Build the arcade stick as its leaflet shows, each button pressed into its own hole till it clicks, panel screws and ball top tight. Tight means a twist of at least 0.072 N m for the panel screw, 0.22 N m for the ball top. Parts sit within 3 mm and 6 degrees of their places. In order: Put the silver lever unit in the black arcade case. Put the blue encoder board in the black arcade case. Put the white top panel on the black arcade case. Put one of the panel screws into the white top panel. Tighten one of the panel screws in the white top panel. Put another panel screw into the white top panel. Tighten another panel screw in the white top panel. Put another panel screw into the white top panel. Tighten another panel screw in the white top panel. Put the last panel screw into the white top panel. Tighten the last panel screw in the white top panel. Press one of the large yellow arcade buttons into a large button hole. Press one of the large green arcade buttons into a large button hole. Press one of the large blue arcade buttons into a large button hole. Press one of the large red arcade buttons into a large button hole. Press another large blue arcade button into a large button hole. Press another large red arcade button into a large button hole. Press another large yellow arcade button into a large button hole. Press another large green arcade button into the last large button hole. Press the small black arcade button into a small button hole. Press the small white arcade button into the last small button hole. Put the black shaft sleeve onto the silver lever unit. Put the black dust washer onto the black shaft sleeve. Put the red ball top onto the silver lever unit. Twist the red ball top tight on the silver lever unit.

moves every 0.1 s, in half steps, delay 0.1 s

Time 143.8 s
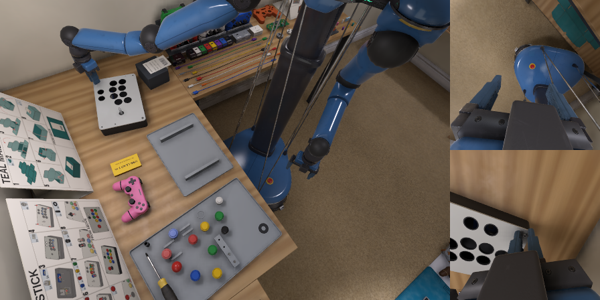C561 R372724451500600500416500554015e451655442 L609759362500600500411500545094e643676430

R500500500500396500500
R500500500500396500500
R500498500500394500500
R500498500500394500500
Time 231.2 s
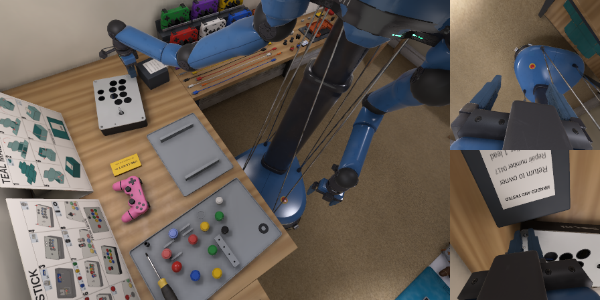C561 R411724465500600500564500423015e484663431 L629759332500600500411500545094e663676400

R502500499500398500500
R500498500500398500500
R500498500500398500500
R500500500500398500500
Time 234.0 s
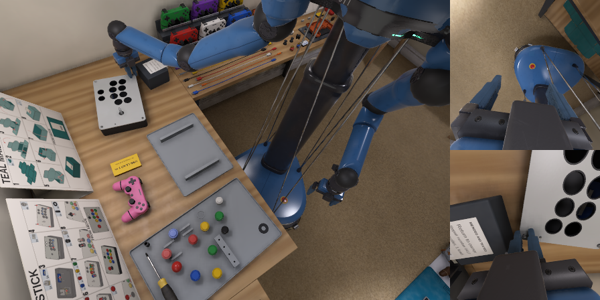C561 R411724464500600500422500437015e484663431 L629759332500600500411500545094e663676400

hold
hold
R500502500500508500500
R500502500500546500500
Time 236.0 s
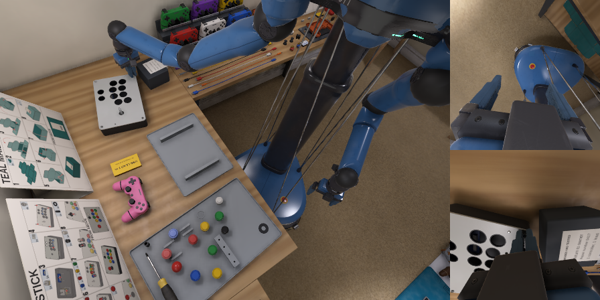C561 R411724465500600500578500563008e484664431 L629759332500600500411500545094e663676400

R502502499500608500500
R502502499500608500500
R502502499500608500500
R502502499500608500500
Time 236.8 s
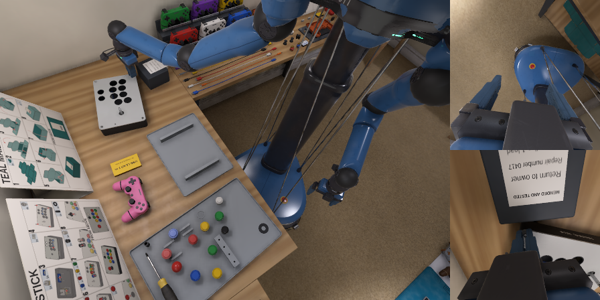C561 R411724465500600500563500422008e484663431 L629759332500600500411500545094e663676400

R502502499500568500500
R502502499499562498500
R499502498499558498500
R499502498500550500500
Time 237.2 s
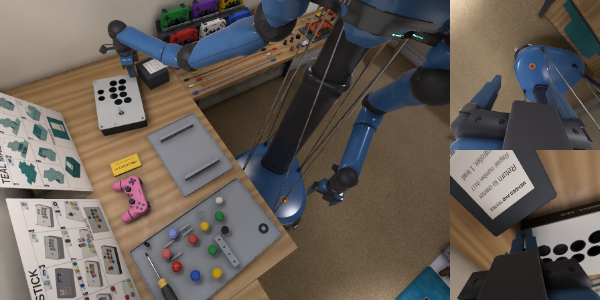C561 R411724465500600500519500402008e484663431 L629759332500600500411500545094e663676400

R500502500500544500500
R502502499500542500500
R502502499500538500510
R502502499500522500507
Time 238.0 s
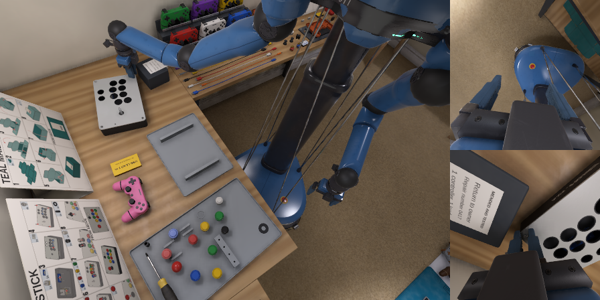C561 R412724464500600500478500402015e484664431 L629759332500600500411500545094e663676400

hold
hold
R500486500
R502466496500498500515
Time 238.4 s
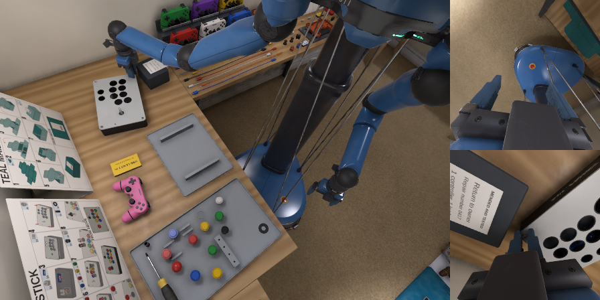C561 R412724464500600500478500402015e484663431 L629759332500600500411500545094e663676400

R509448477500490500500
R522442452500480500500
R538462421500468500500
R544486394500456500500
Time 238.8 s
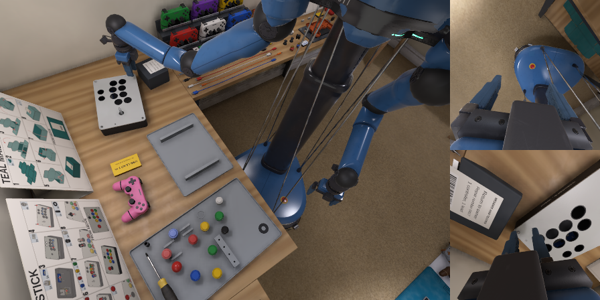C561 R415713457499600500489500401030e487667428 L629758332500600500411500545094e663676400

R536500381499450498500
R522502377499446498500
R505502376499446498500
R492502376499448498500
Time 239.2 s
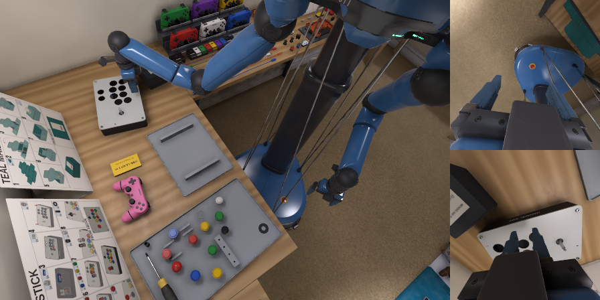C561 R422713431500600500527500404030e496677415 L629759332500600500411500545094e663676400

R488500374499450498500
R491500374500454500500
R496500375500456500500
R505500376499458498500
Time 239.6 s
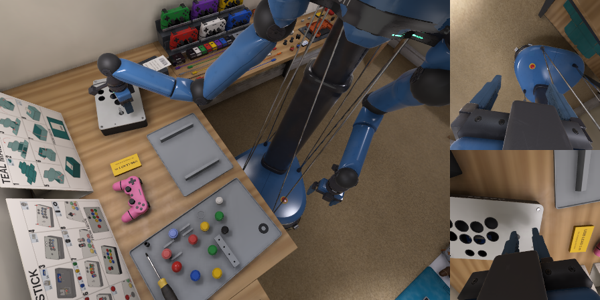C561 R419713404500600501560500420030e496678404 L629759332500600500411500545094e663676400

R510498376497462500500
R515500378498464501500
R524500380500464500500
R533500381499464498500
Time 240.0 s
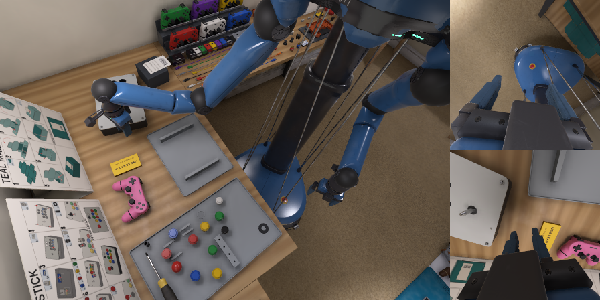C561 R422713376500600501581500441030e497678394 L629759332500600500411500545094e663676400

R540498383497466500500
R544498384498466501500
R549500388500466500500
R556500390499466498500
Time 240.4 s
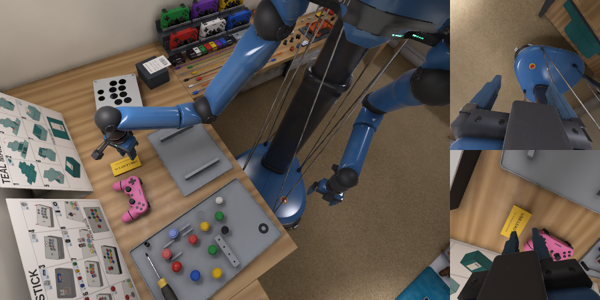C561 R431713350500600500593500464030e500678384 L629759332500600500411500545094e663676400

R561500393499466498500
R567500396500466500500
R572498400498466501500
R578498403497466500500
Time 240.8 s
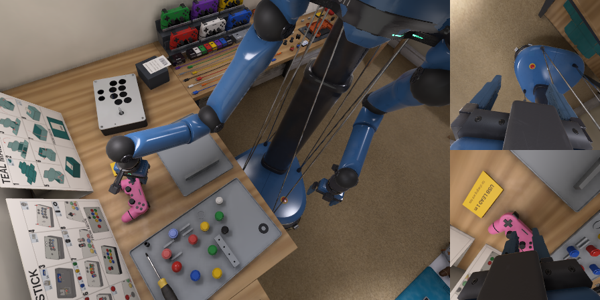C561 R445713326500600501599500490030e505678374 L629759332500600500411500545094e663676400

R583500409499464498500
R588500415499462498500
R593500418499460498500
R597500423500458500500
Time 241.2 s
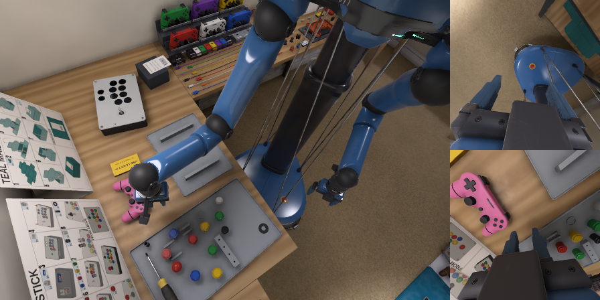C561 R464713307500600500598500518030e512678366 L629759332500600500411500545094e663676400

R601498430500456500500
R605498435499454498500
R607500438499450498500
R605500435500448500500
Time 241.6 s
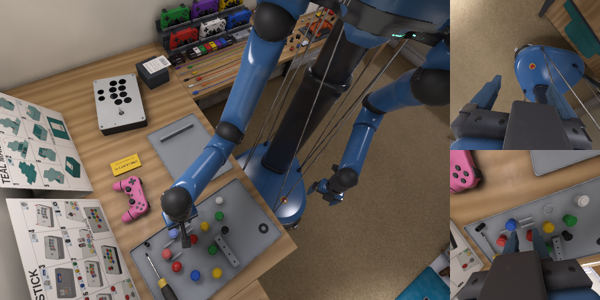C561 R487713291500600500586500551030e521678360 L629759332500600500411500545094e663676400

R589500419500448500500
R571500404499450498500
R559500393499454498500
R553504392499456498500
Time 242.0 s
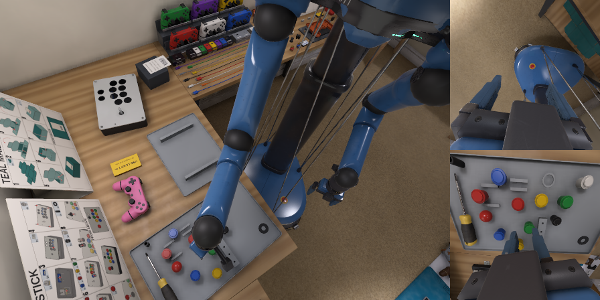C561 R506713272500600500560500580030e527673349 L629759332500600500411500545094e663676400

R541526413499464498500
R529550439499476498500
R514554470497488500500
R501542492
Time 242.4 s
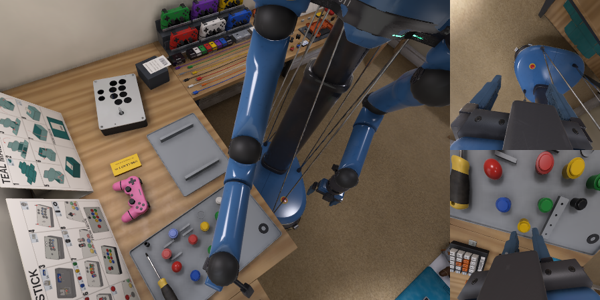C561 R515721255500600501539499592030e530659334 L629759332500600500411500545094e663676400

R497524500
R497508500
R498500501500500500500
R498500501
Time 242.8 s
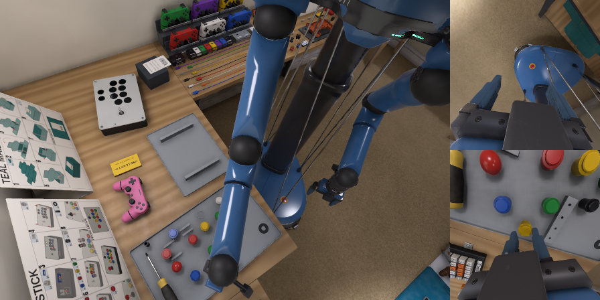C561 R515725255500600500538500592030e530658333 L629759332500600500411500545094e663676400

hold
hold
R500508500500502500500
R502518499
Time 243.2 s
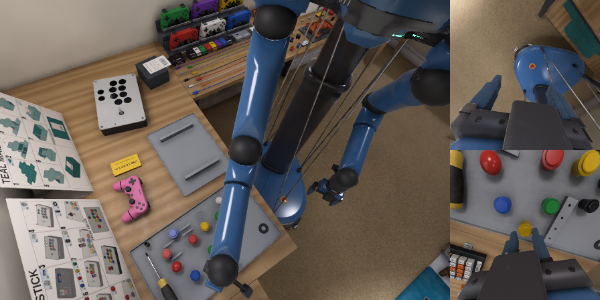C561 R514726255500600500539500592030e530658333 L629759332500600500411500545094e663676400

R502520499
R500518500
hold
hold
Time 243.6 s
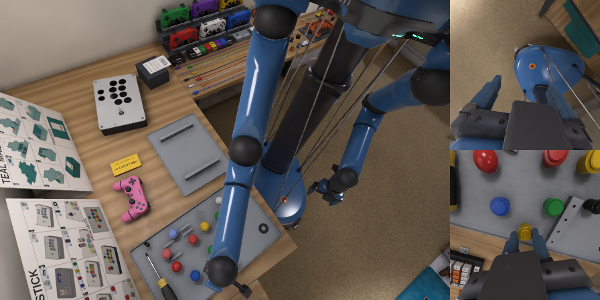C561 R515730255500600500539500592030e530656332 L629759332500600500411500545094e663676400

R501500502498500501485
hold
R500500500500500500500
hold
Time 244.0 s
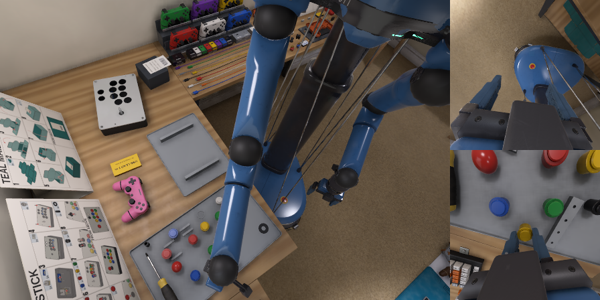C561 R515730255500600500539500592030e530657333 L629759332500600500411500545094e663676400

hold
hold
hold
hold
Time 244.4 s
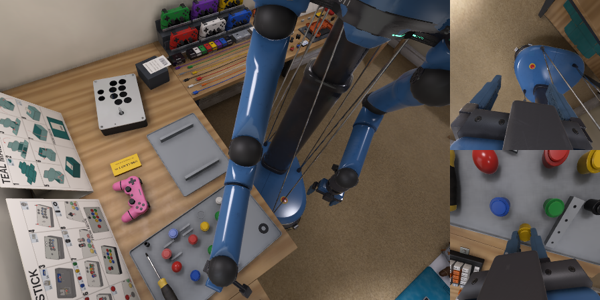C561 R515730255500600500539500592024e530657332 L629759332500600500411500545094e663676400

R500498500
R500490500
R500476500
R500456500
R500436500
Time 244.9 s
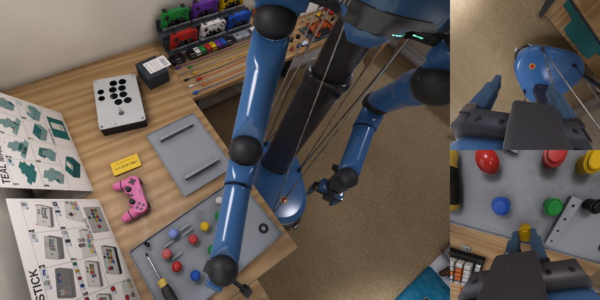C561 R515728255500600500539500592023e530657333 L629759332500600500411500545094e663676400

R501422502
R501420502
R500436500
R500460500
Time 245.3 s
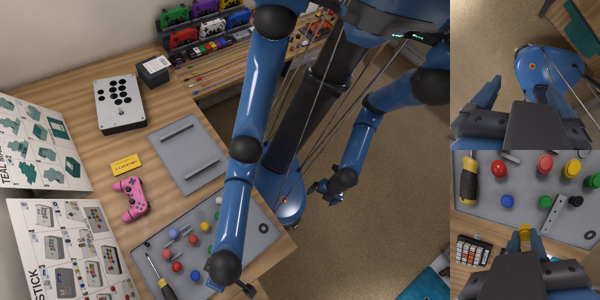C561 R515712255500600499539501592023e530659334 L629759332500600500411500545094e663676400

R500482500
hold
hold
R500498500 L500498500
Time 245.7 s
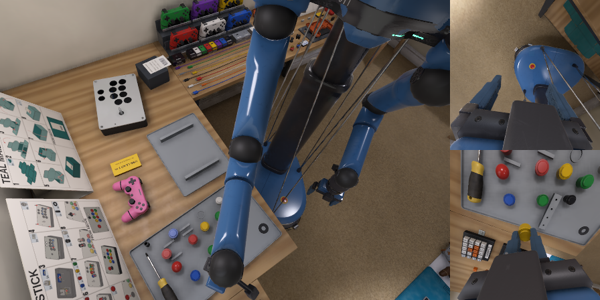C561 R515706255500600500539500592023e530658333 L629759332500600500411500545094e663676400

R500488500e500490500 L500490500e500490500
R500476500e500476500 L500476500e500476500
R500470500e500468500 L501470502e500468500
R500474503e500474500 L501476502e500474500
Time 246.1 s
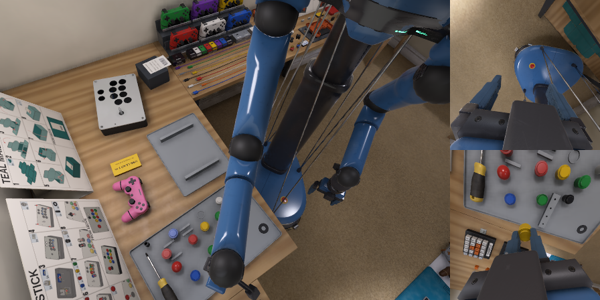C561 R515703255500600500539500592023e530655333 L629755331500600500411500545094e663674400

L500488500
R500498500
hold
hold
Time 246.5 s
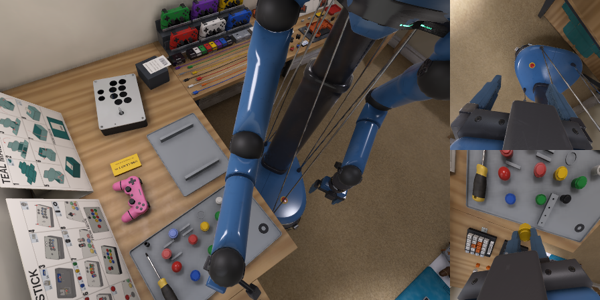C561 R515700255500600500539500592023e530652333 L629753332500600500411500545094e663670400

hold
R490498516
R477500535
R458504562
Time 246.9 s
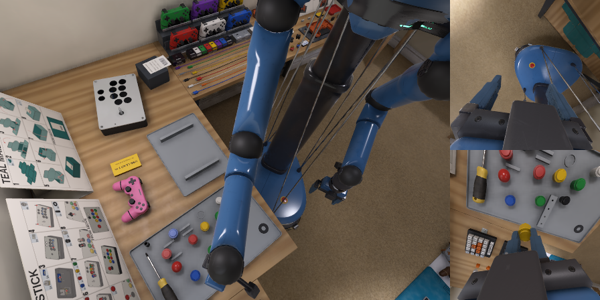C561 R513700257500600500539500592023e530653334 L629753331500600500411500545094e663670400

R438504581
R422504587
R411504581
R402504573
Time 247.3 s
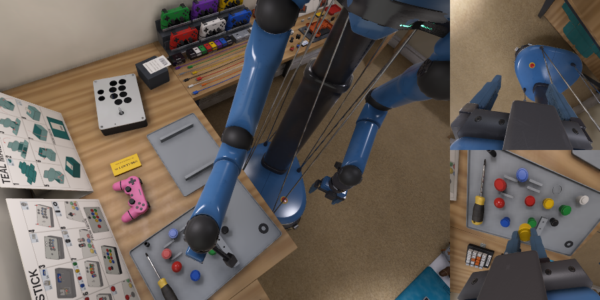C561 R499701274500600499539501592023e525663346 L629753332500600500411500545094e663670400

R398504568
R395504565
R398504565
R399502570
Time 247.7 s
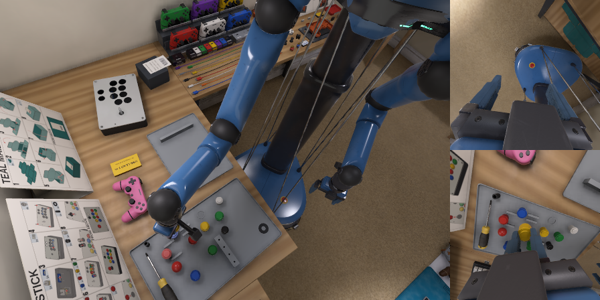C561 R476702289500600500539500592023e516667354 L629753331500600500411500545094e663670400

R403502574
R410502579
R414502584
R417502588
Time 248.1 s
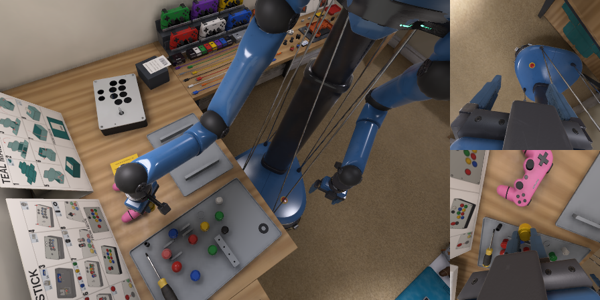C561 R455703306500600500539500592023e508668361 L629753332500600500411500545094e663670400

R421502593501502502500
R425502597
R429502599
R437502603
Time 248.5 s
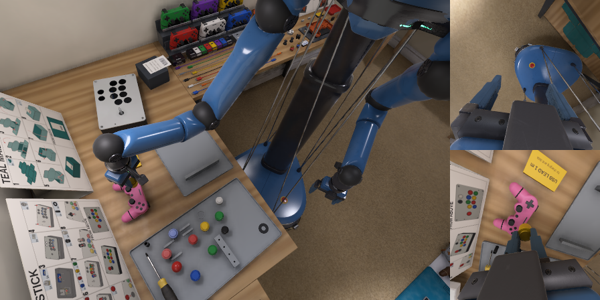C561 R438703327500600500540500592023e501668370 L629753332500600500411500545094e663670400

R443502606
R448502609
R452502611
R461502614
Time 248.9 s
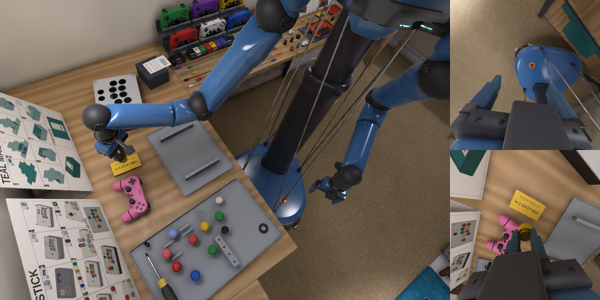C561 R425704351500600500540500592023e496669380 L629753332500600500411500545094e663670400

R465502616
R472504618
R477502619
R483502619
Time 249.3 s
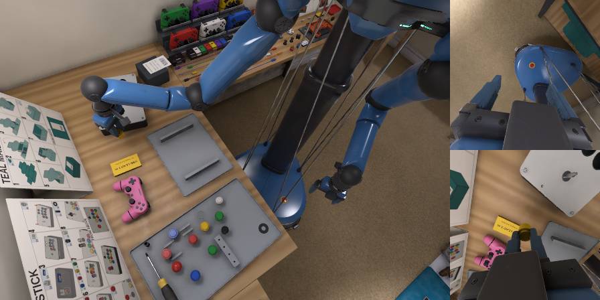C561 R418705377500600500540500592023e493670391 L629753332500600500411500545094e663670400

R483502619
R480504619
R473504617
R461504612
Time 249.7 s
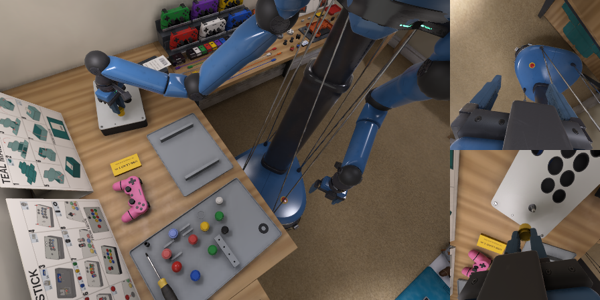C561 R413706403500600500540501592023e491669402 L629753332500600500411500545094e663670400

R451508599
R455526574
R471542546
R486544520
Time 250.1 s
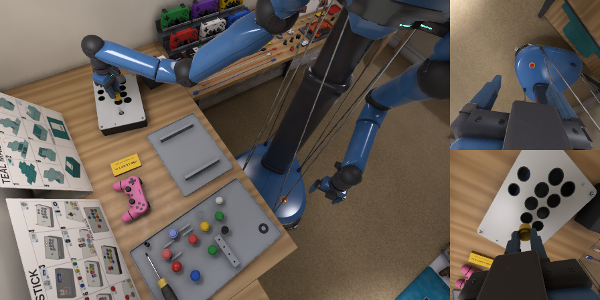C561 R404710423500600500540500592023e483662411 L629753332500600500411500545094e663670400

R494536505
R500522500
R502508499
hold
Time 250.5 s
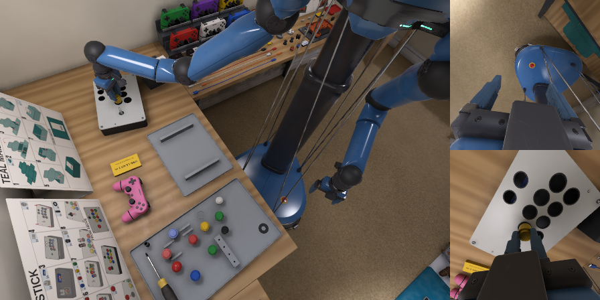C561 R403717424499600500540500592023e482661412 L629753332500600500411500545094e663670400

hold
R499500498
R497500497499500498500
R500504497
R502510499
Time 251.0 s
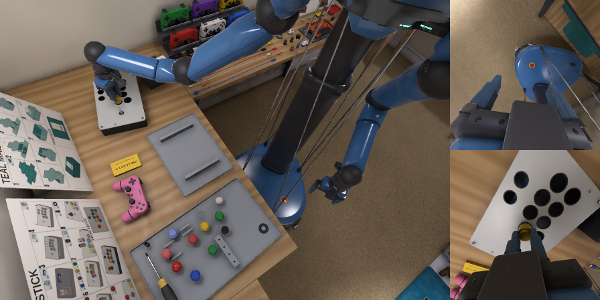C561 R403717424500600500540500592023e482661412 L629753332500600500411500545094e663670400

R500520500
R500526500
R500526500
R500524500
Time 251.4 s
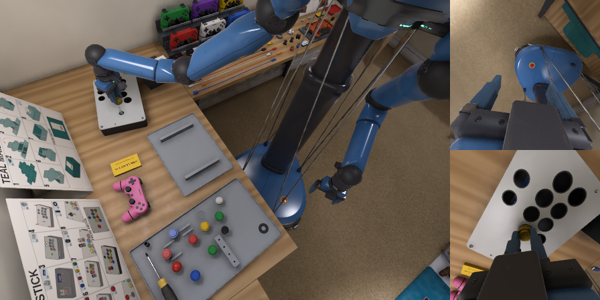C561 R403721424500600500540500592023e482661412 L629753332500600500411500545094e663670400

R500520500
R500518500
hold
R499516498
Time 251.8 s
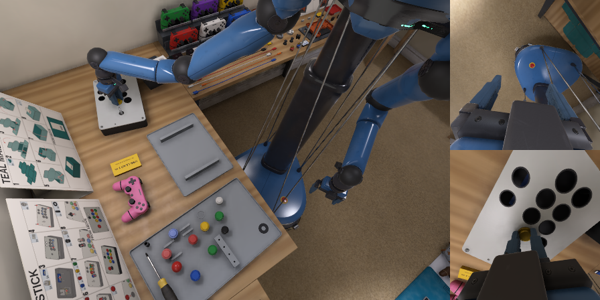C561 R403724424499600500540500592023e481661412 L629753332500600500411500545094e663670400

R499504498 L496498501
R500494500
R500490500
hold
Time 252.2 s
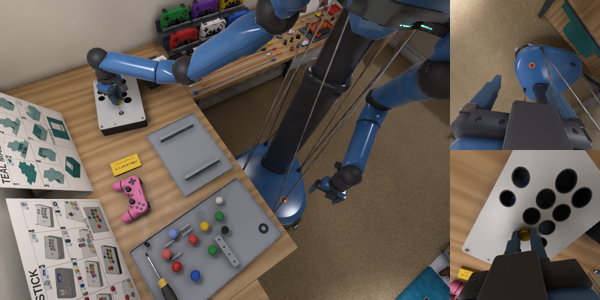C561 R403724424500600500540500592023e482661412 L629753332500600500411500545094e663670400

hold
R499490498501500502510
R499490498501500502507
hold
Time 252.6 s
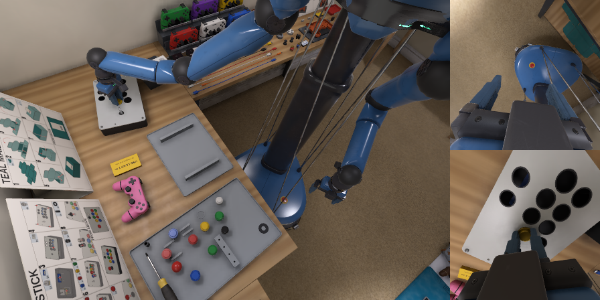C561 R403724424500600500540500592023e482661412 L629753332500600500411500545094e663670400

hold
R503494500
R503486500
R505472496
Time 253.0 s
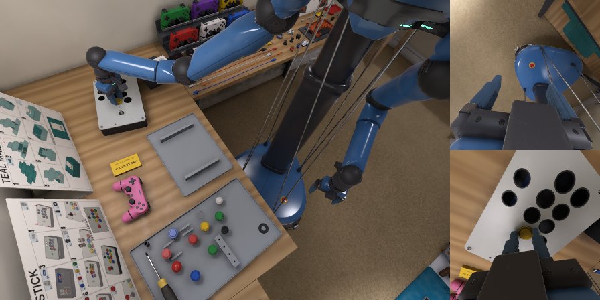C561 R403722424500600500540500592030e482661412 L629753332500600500411500545094e663670400

R519462476
R539458454
R558472430
R571492414
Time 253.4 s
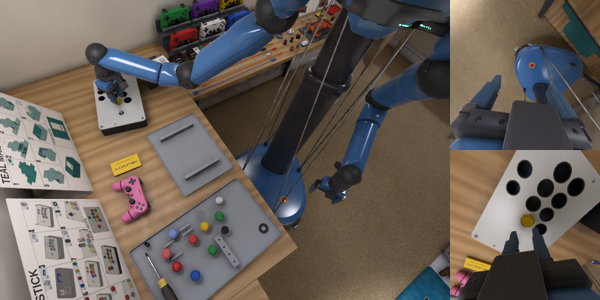C561 R407714419499600500540500592030e486665410 L629753332500600500411500545094e663670400

R577502406
R575502405
R564502399
R552502391
